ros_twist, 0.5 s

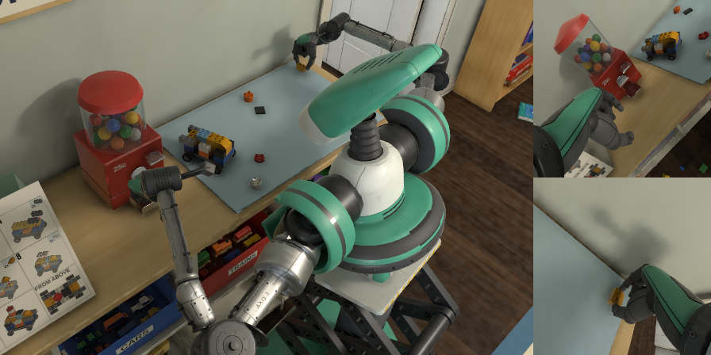R 624 -502 46, 0 0 -100, 100 -1 0, 15, tips 15 26 124, 15 69 125, 6 43 74, -10 40 66, -21 39 59. L 394 333 178, 0 -1 -100, -93 38 0, 29, tips 15 -17 124, 15 -77 125, 6 -44 74, -10 -41 66, -22 -39 60. Base. Camera -280 829 1140, 42 -55 -72, -75 -66 6

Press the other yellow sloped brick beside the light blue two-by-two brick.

right_twist: {linear: {x: -0.009, y: 0.178, z: 0.106}, angular: {x: 0.00, y: 0.01, z: 0.61}}
right_gripper: {position: 0.000}
right_thumb: {thumb_x: 0.000, thumb_y: 0.025, thumb_z: -0.008}
right_index: {index_x: 0.002, index_y: -0.025, index_z: -0.007}
right_middle: {middle_x: 0.002, middle_y: -0.002, middle_z: -0.009}
right_ring: {ring_x: 0.000, ring_y: 0.000, ring_z: -0.011}
right_little: {little_x: 0.003, little_y: 0.000, little_z: -0.009}
left_twist: {linear: {x: 0.000, y: 0.000, z: 0.000}, angular: {x: 0.00, y: 0.00, z: 0.00}}
left_gripper: {position: 0.029}
left_thumb: {thumb_x: 0.000, thumb_y: 0.000, thumb_z: 0.000}
left_index: {index_x: 0.000, index_y: 0.000, index_z: 0.000}
left_middle: {middle_x: 0.000, middle_y: 0.000, middle_z: 0.000}
left_ring: {ring_x: 0.000, ring_y: 0.000, ring_z: 0.000}
left_little: {little_x: 0.000, little_y: 0.000, little_z: 0.000}
cmd_vel: {linear: {x: 0.000, y: 0.000}, angular: {z: 0.000}}
